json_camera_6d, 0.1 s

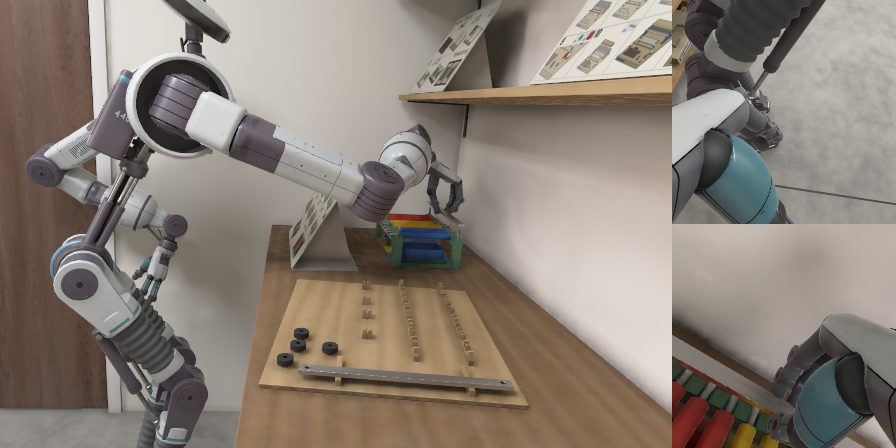R 354 -50 1676, -2 97 23, 100 0 8, 14, tips 22 40 153, 34 74 155, 9 75 154. L -684 228 1752, -66 71 24, -37 -60 71, 119, tips 21 14 152, 30 -130 154, 6 -130 154. Base. Camera 1280, 6 -97 -23
{"right": {"position": [0.354, -0.050, 1.676], "rotation": [-0.082, -0.233, 0.969, 0.996, 0.000, 0.085], "gripper": 0.014, "thumb": [0.022, 0.040, 0.153], "index": [0.034, 0.074, 0.155], "middle": [0.009, 0.075, 0.154]}, "left": {"position": [-0.684, 0.228, 1.752], "rotation": [-0.648, -0.379, -0.660, -0.375, -0.596, 0.710], "gripper": 0.119, "thumb": [0.021, 0.014, 0.152], "index": [0.030, -0.130, 0.154], "middle": [0.006, -0.130, 0.154]}, "base": [0.000, 0.000, 0.000]}

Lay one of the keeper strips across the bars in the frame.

{"right": {"position": [0.354, -0.047, 1.675], "rotation": [-0.082, -0.234, 0.969, 0.996, 0.009, 0.086], "gripper": 0.000, "thumb": [0.025, 0.068, 0.142], "index": [0.031, 0.060, 0.149], "middle": [0.008, 0.062, 0.148]}, "left": {"position": [-0.684, 0.228, 1.752], "rotation": [-0.649, -0.379, -0.660, -0.375, -0.596, 0.710], "gripper": 0.119, "thumb": [0.021, 0.014, 0.152], "index": [0.030, -0.130, 0.154], "middle": [0.006, -0.130, 0.154]}, "base": [0.000, 0.000, 0.000]}
